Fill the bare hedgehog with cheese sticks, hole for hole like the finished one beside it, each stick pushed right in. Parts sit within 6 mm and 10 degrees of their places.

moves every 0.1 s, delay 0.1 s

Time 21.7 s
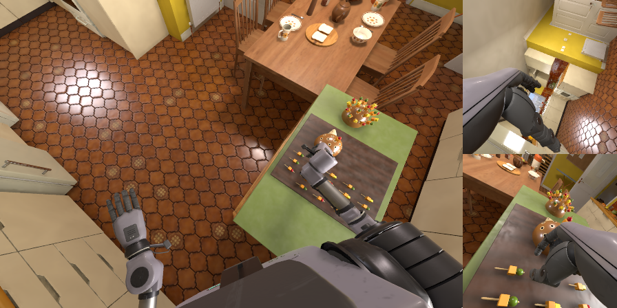C572 R602693314487598513579502562015t515526624i522567626m505544574r489540566l473537559e619632216 L412647251437561549499562422096t515512623i526395624m505394625r484394622l460398603e447626128

R487510487509501517500
R488510487509500516500
R489509488509500515500
R491508490508500514500
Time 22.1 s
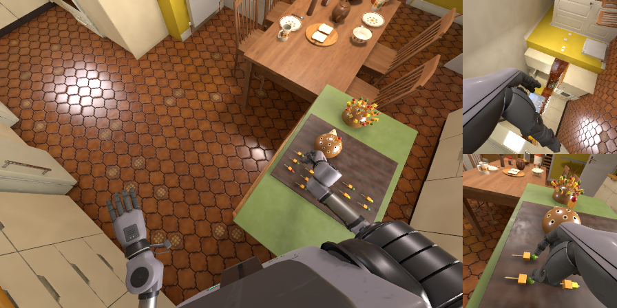C572 R595697309465590526577512562015t515526624i522567626m505544574r489540566l473537559e622626208 L412647251437561549499562422096t515512623i526395624m505394625r484394622l460398603e447626128

R493507492507500512500
R496505494506500509500
R498503496
hold
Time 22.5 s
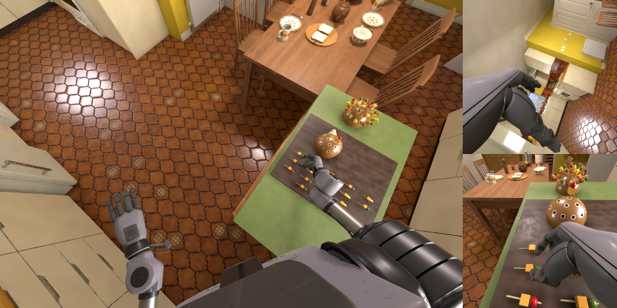C572 R593699306453582533575517563015t515526624i522567626m505544574r489540566l473537559e623624204 L412647251437561549499562422096t515512623i526395624m505394625r484394622l460398603e447626128

R500500500501500500500
R500500500
hold
R499501500
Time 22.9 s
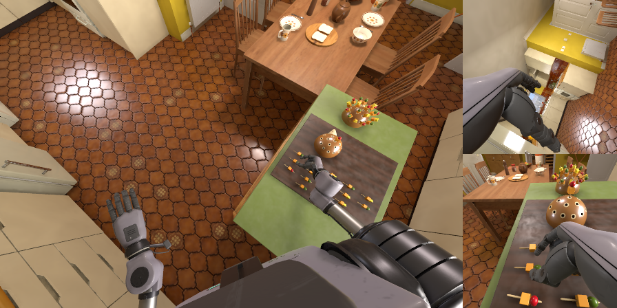C572 R593699306453582534575517564015t515526624i522567626m505544574r489540566l473537559e622624203 L412647251437561549499562422096t515512623i526395624m505394625r484394622l460398603e447626128

R498508501499503500500
R495514502499505500500
R493515503499504500500
R495512503t501502500i500498500
